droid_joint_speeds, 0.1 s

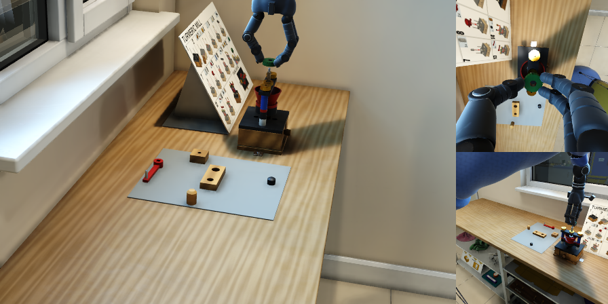R joints 122 39 -127 105 -69 19 -37, 764 -279 242, 0 0 -100, -99 -15 0, 27, tips 0 -25 176, 15 25 178, -15 24 177. Torso joints 641. Base. Camera 261 1483 814, 29 -86 -42, -94 -35 6

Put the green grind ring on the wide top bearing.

[-0.04, 0.00, 0.00, 0.01, 0.02, -0.04, 0.01, 0.92, 0.000, 0.000, 0.000, 0.000, 0.000, 0.000, 0.000, 0.000, 0.000, 0.000, 0.000, 0.000, 0.00]
